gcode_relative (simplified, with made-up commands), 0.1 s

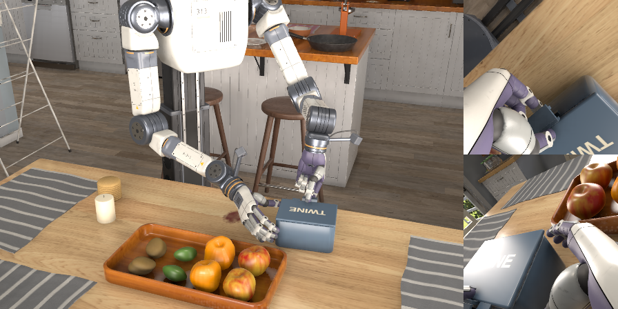R 617 -81 825, 63 68 -38, 73 -68 0, 96, tips 15 -24 116, 21 119 116, 4 118 118, -12 119 114, -28 114 95. L 619 11 851, 44 -64 -63, 44 -47 77, 7, tips 15 -28 123, 17 -55 123, 6 -45 63, -10 -42 57, -22 -41 51. Base. Camera 1565 -804 1535, -78 47 -40, 52 86 0

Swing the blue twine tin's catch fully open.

T1 M100 (thumb) -0.1 -1.3 -0.1
T1 M100 (middle) 0.0 0.1 1.0
T2 G91 G1 X0.0 Y0.0 Z0.0 A0.0 B0.0 C0.0 S13.8
T2 M100 (thumb) -0.1 3.3 0.1
T2 M100 (index) -0.5 -5.6 0.5
T2 M100 (middle) 0.1 -0.8 1.0
T2 M100 (ring) 0.0 -0.1 1.4
